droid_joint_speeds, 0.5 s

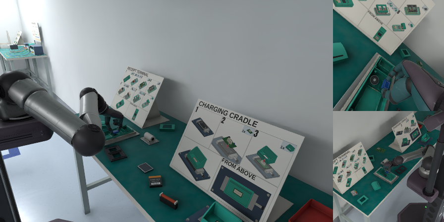R joints 59 111 78 133 31 -82 -111, 433 86 47, 2 0 -100, 99 12 2, 14, tips 15 26 124, 15 64 125, 7 45 63, -11 43 56, -22 42 51. Torso joints 680. Base. Camera 93 -976 583, 48 80 -37, 86 -51 0

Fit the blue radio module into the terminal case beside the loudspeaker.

[-0.01, 0.00, -0.01, -0.03, 0.01, 0.02, -0.01, 1.00, 0.000, 0.000, 0.000, 0.000, 0.000, 0.000, 0.000, 0.000, 0.000, 0.000, 0.000, 0.000, 0.000, 0.000, 0.000, 0.000, 0.000, 0.000, 0.000]
